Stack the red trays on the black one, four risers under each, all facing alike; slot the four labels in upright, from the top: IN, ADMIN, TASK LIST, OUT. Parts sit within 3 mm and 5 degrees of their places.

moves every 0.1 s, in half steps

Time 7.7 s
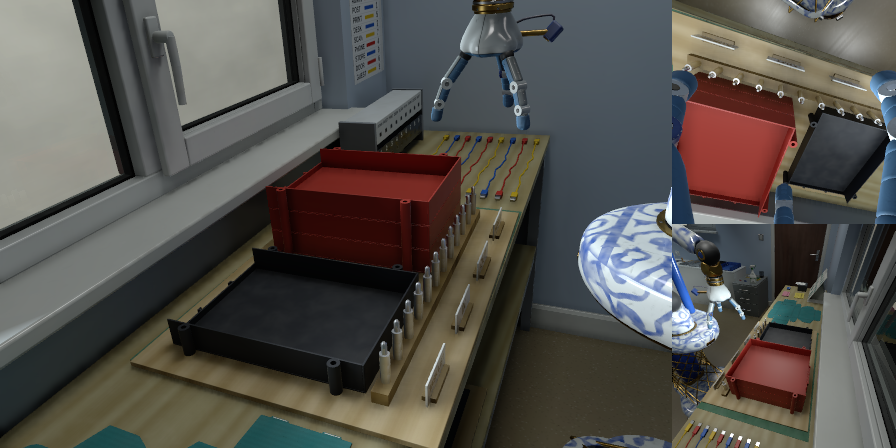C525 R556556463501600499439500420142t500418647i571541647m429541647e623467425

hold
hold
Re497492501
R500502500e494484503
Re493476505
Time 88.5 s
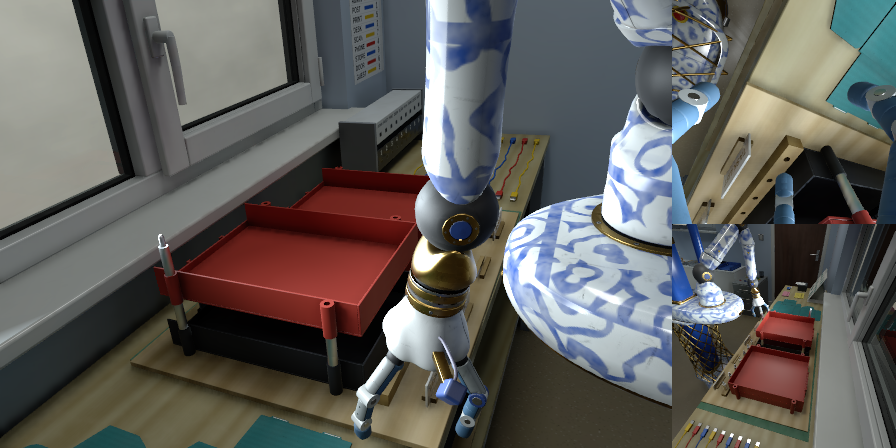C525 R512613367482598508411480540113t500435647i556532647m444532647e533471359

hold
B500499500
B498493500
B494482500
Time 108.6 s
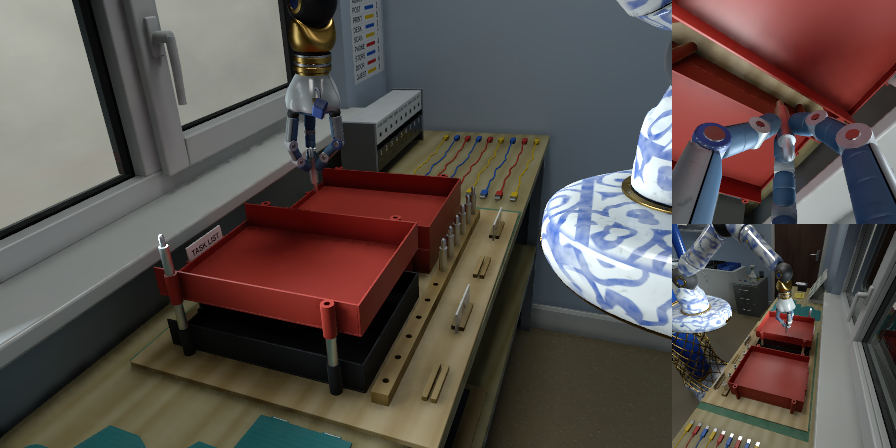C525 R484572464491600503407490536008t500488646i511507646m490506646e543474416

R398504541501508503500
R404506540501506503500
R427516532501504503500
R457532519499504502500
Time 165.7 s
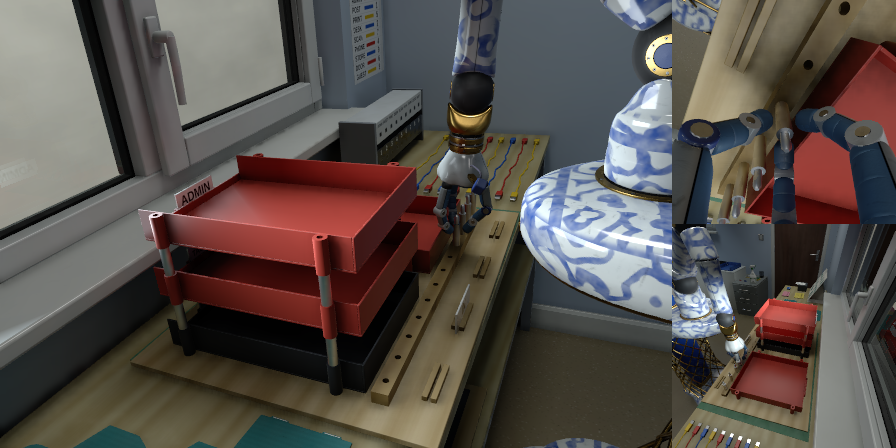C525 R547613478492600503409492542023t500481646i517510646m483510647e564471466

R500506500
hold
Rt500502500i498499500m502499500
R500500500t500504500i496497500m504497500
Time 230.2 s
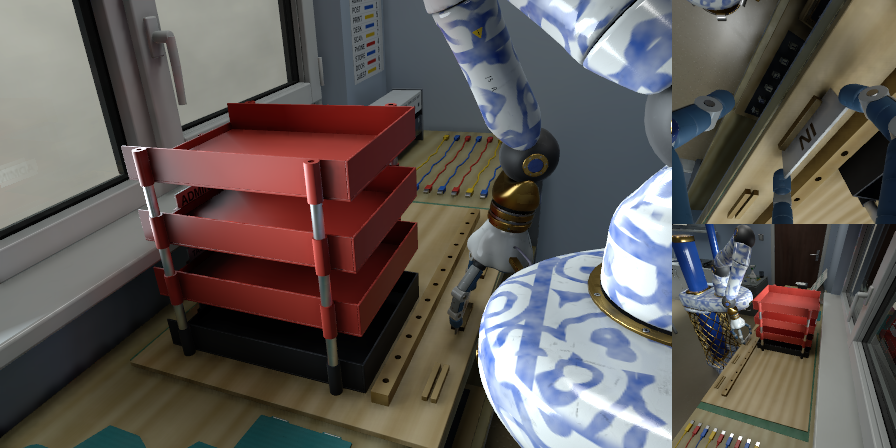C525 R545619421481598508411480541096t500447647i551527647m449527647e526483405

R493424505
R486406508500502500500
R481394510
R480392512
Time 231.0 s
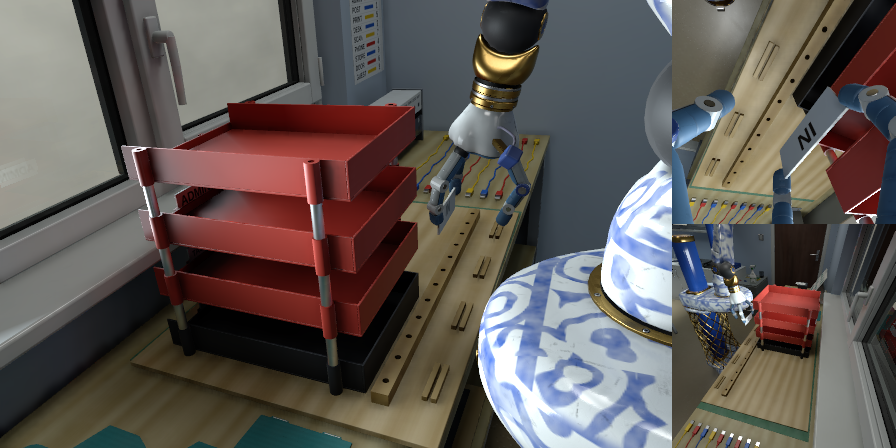C525 R538576424482598509411479541096t500447647i551527647m449527647e550450369

R484392496
R484392496
R485394498499500497500
R483394502
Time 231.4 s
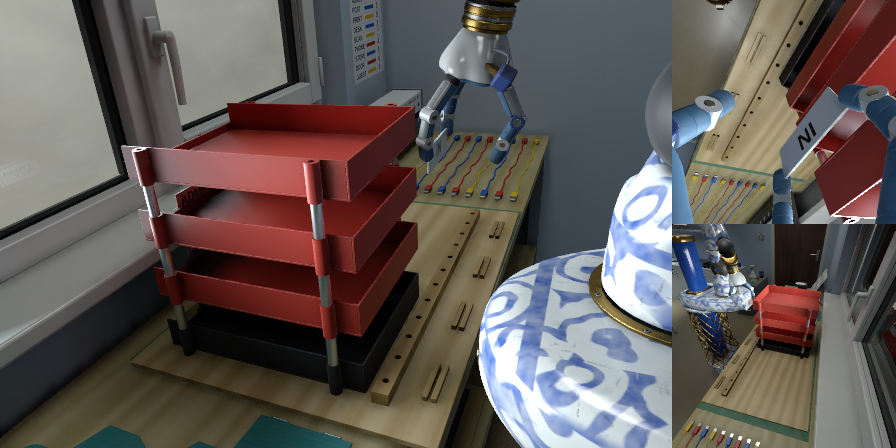C525 R535556424481598510411479540096t500447647i551527647m449527647e578446358

R468398505
R449408505501500498500
R423434514501500498500
R403462521
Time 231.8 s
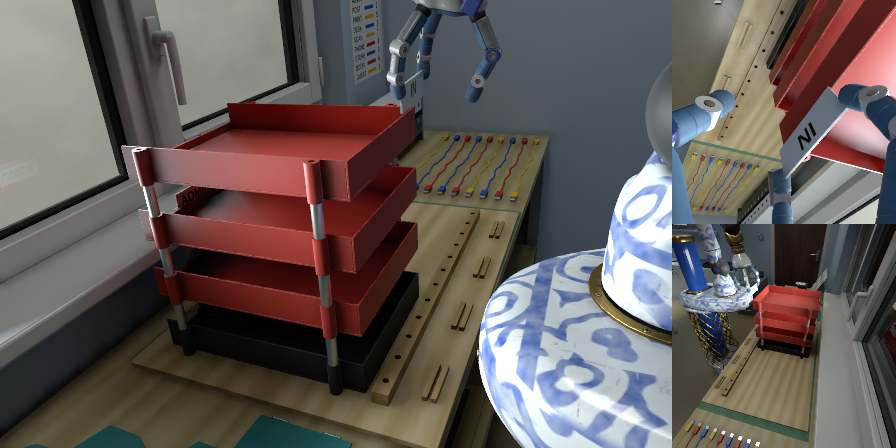C525 R527536425483598511411480540096t500448647i551527647m449527647e581446357

R391488526
R391502526503498499500
R391508526
R388510527
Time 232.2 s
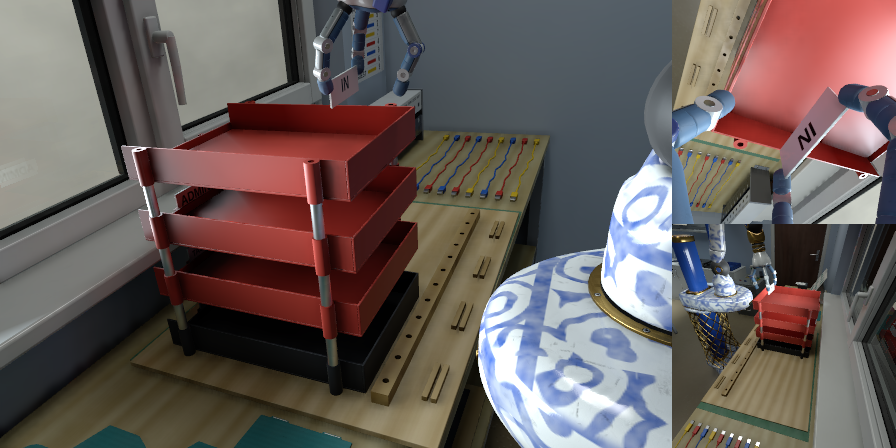C525 R505533431484598511410481540096t500448647i551527647m449527647e554447359

R388510528
R392510529502500501500e397540515
R393512527
R389512525502498501500
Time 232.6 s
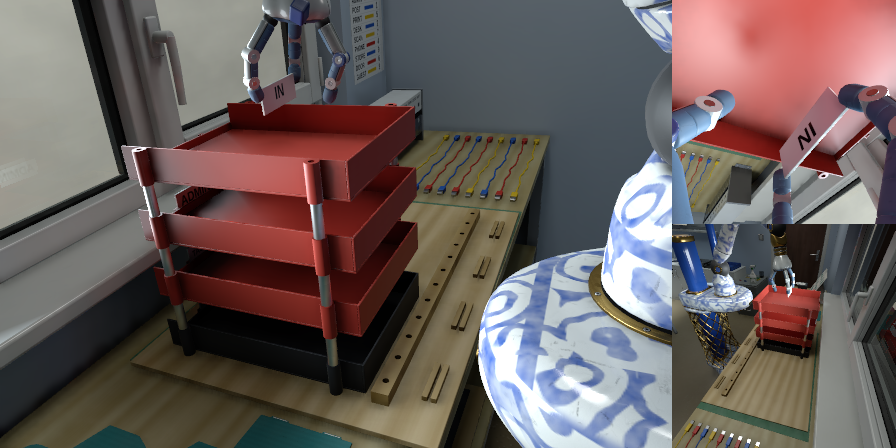C525 R479536437485598512410482540096t500448647i551527647m449527647e532456363

R390512528
R393512527502500501500
R398512525
R404514524
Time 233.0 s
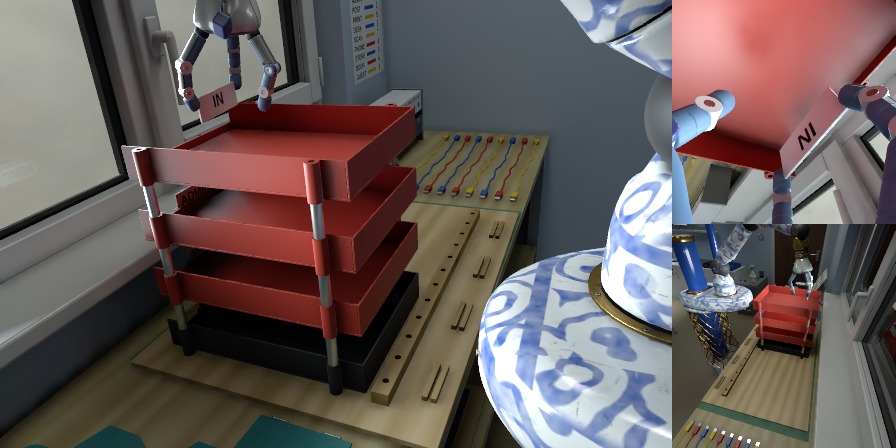C525 R456538443486598513410482540096t500448647i551527647m449527647e515470372

R425524519501498503500
R447532516
R465536513
R476534510502500501500
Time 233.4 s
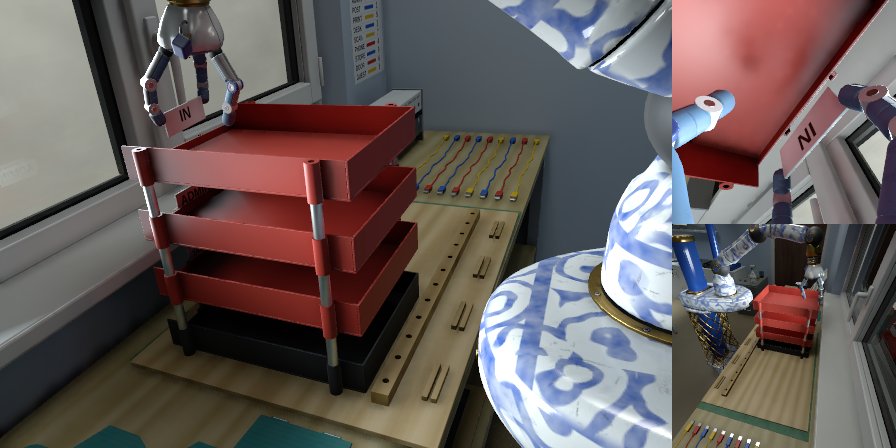C525 R443544447485598513410482540096t500448647i551527647m449527647e508481380

R486522504
hold
hold
hold
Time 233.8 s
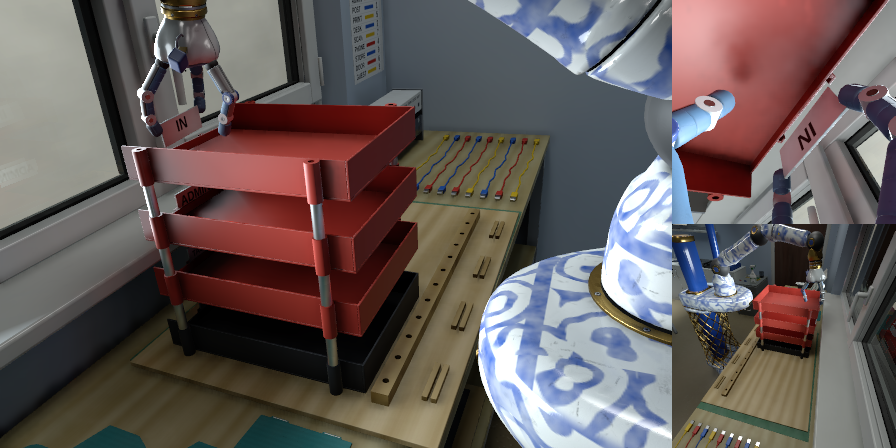C525 R442546448485598513410481539096t500448647i551527647m449527647e507483380

hold
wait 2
R502500501
R503500502498500499500
R503502502497498498500
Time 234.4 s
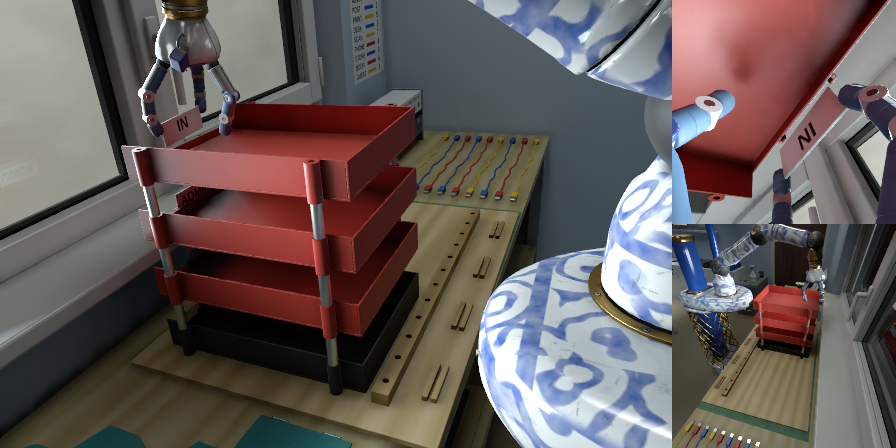C525 R442547448486598512410482539096t500448647i551527647m449527647e507483380

R502504501
R502506501500500500500
R502506501
R502504501
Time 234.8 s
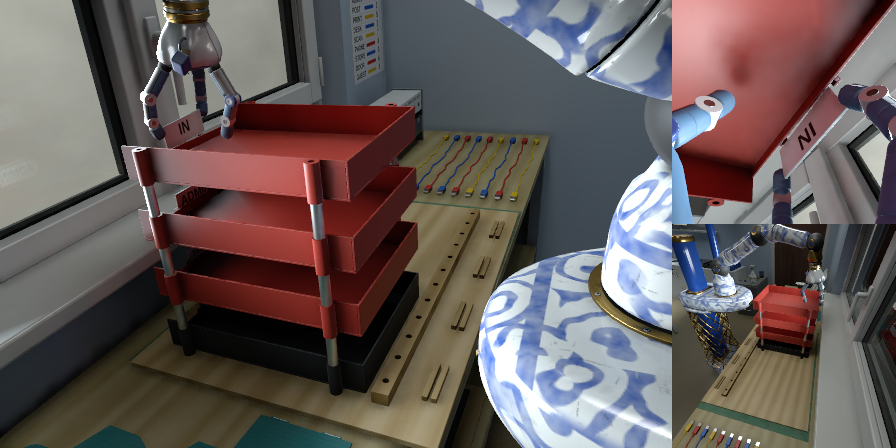C525 R442548448486598512410482539096t500448647i551527647m449527647e507484381

R504502498
R503500495
R499498493
R496500491
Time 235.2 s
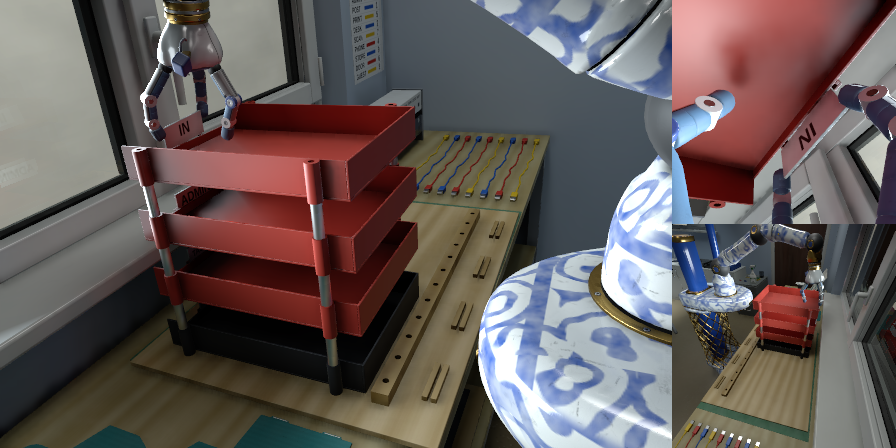C525 R442548447486598512410482539096t500448647i551527647m449527647e507483380

R496500491
R498500495496500502500
R500502500494500503500
R502504504492500502500
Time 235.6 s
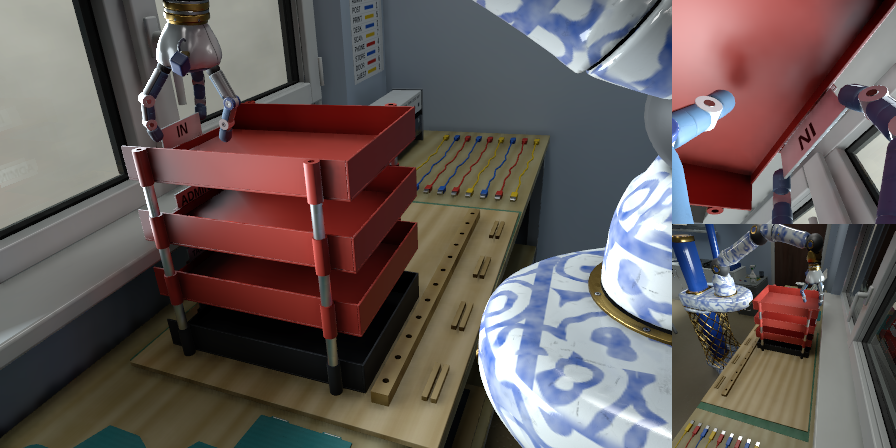C525 R442548446484598509410482540096t500448647i551527647m449527647e507483380

R502506504492500502500
R501506503
R499506502
R499508502499500502500e494508499
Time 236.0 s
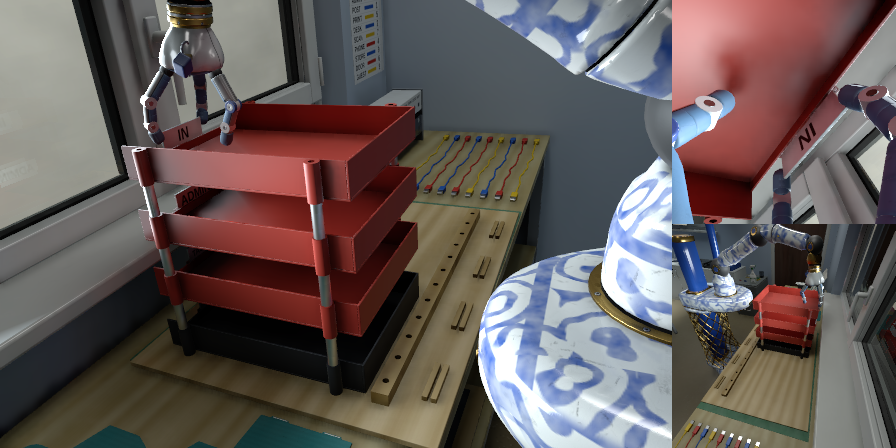C525 R442550446483598506410482540096t500448647i551527647m449527647e507484382

R499508502e495506497
R500506500
hold
hold
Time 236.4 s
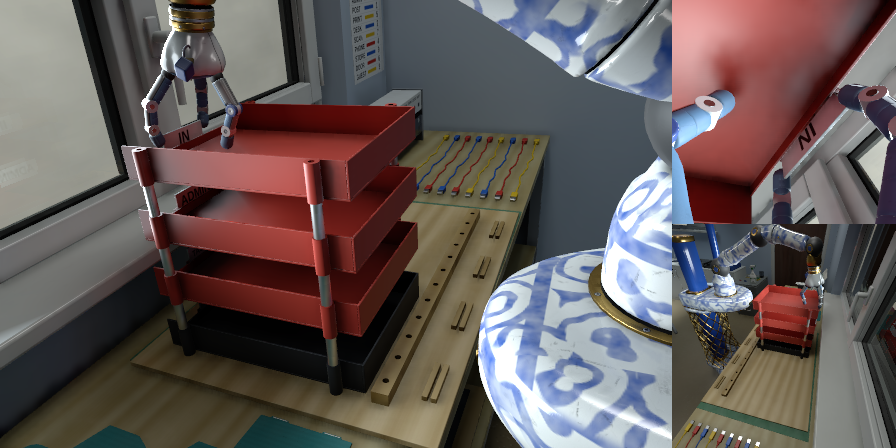C525 R442551447483598506410482540096t500448647i551527647m449527647e507485382

hold
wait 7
Rt500499500i494499500m506499500
Rt500495500i498502500m502501500
Rt500490500i503504500m497504500
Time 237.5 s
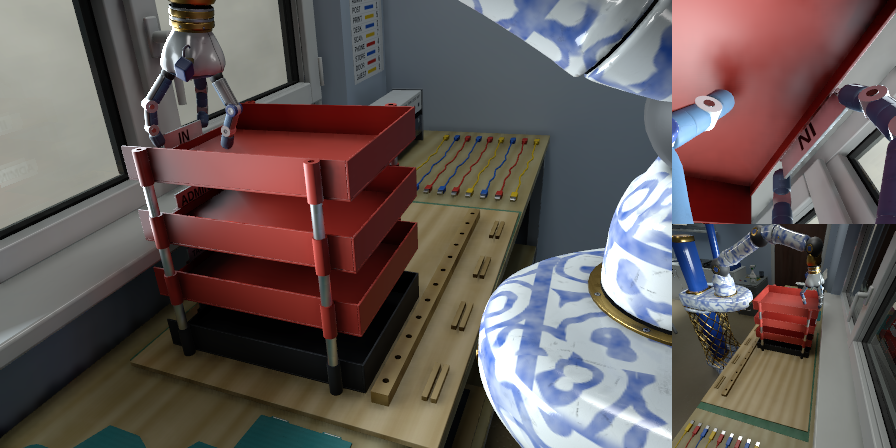C525 R442551447483598506410482540097t500446647i551527646m449527646e507485382

Rt500490500i504505500m496505500
Ri504504500m496505500
hold
Ri501501500m499501500
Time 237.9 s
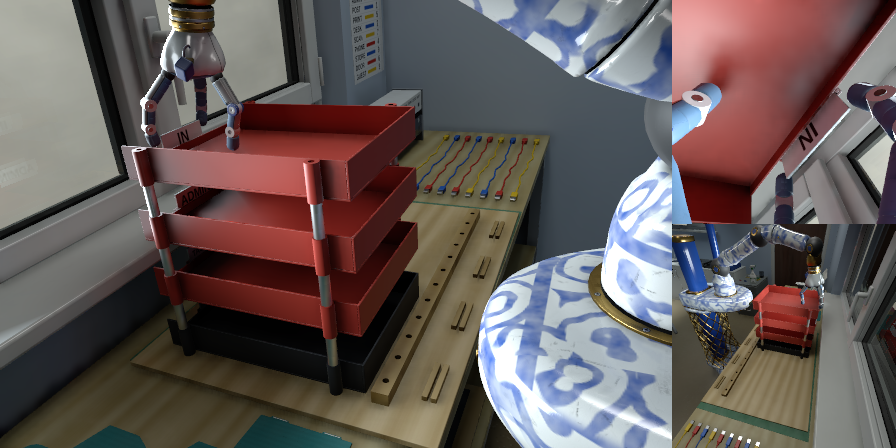C525 R442551447483598506410482540112t500436647i555532647m444533647e507485382

hold
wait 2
R504490498
R512472495
R525450489
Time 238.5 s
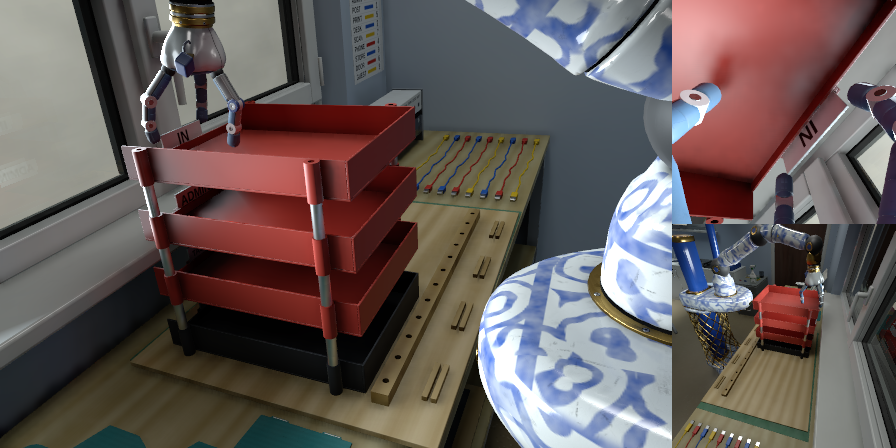C525 R443548446483598506410482540112t500436647i555532647m444532647e508483381

R539432483
R551428478
R559434473
R555446476
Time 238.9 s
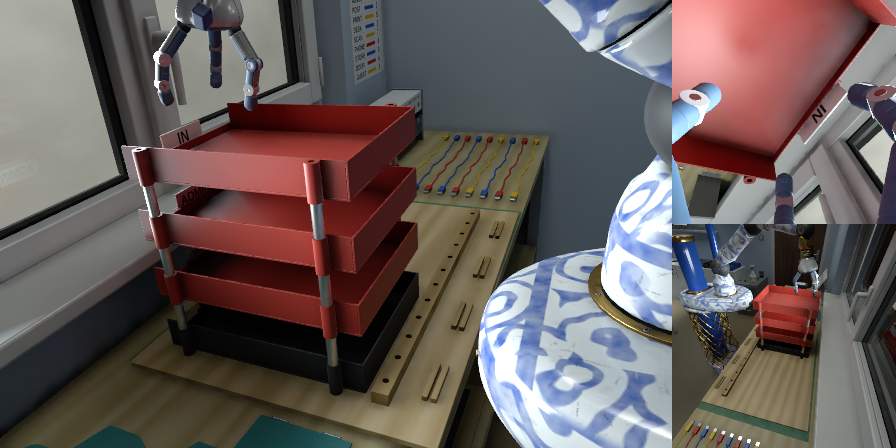C525 R453534442482598506410481540112t500436647i555532647m444532647e516471375

R540462481
R525476489
hold
hold
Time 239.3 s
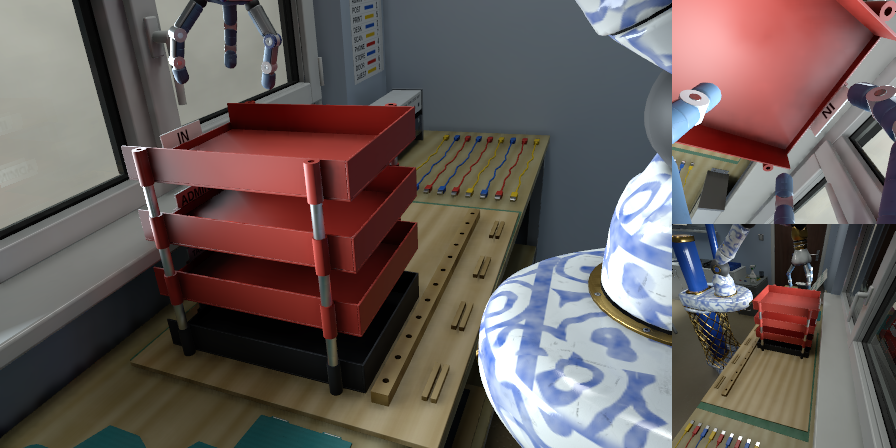C525 R459528439482598506410481540112t500436647i555532647m444532647e521465371

hold
hold
hold
hold
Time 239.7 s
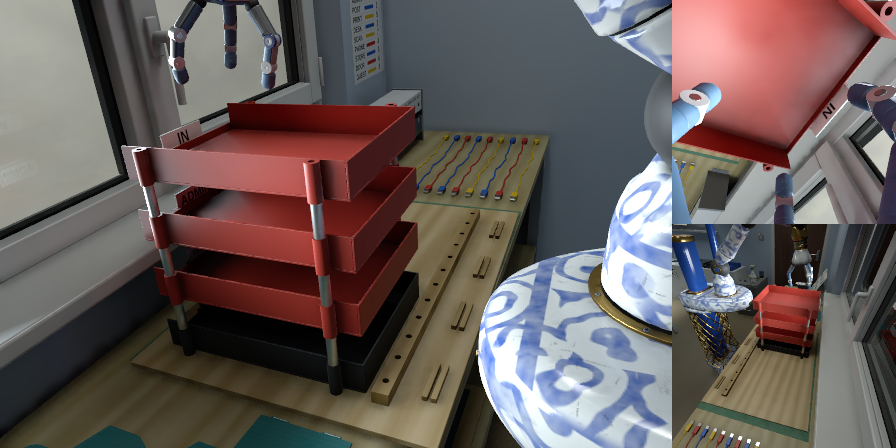C525 R459529439483598506410482540112t500436647i555532647m444532647e520465371

hold
hold
hold
hold
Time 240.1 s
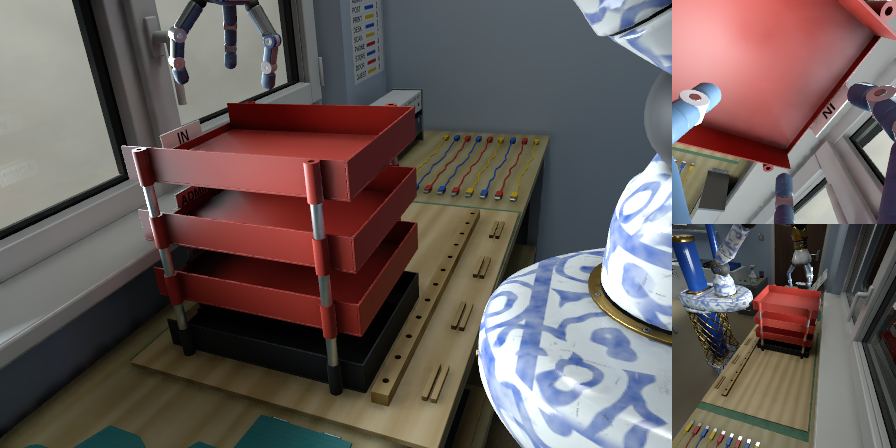C525 R459529439483598506410482540112t500436647i555532647m444532647e520465371

done
